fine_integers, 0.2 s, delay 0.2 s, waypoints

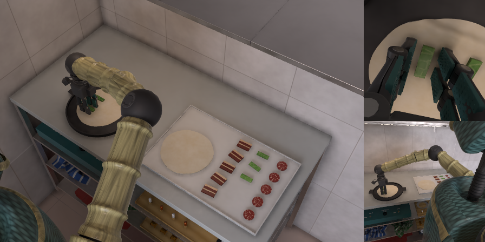R 701 352 29, -1 0 -100, 100 2 -1, 32. Camera -17 -600 1340, 51 35 -78, 55 -83 -1
70091,35228,2871,-21953,-22411,143,3211

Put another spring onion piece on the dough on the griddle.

70194,34001,5435,-21957,-22413,137,3209
